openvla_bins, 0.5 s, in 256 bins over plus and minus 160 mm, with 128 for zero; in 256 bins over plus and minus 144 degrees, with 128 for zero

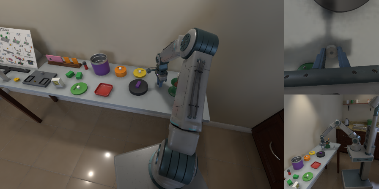R 128 -77 938, 2 63 78, -27 -75 61, 27. Base. Head -15 51. Camera 1514, 0 -63 -78

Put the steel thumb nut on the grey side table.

128 137 139 128 128 128 107 128 128 128 128 128
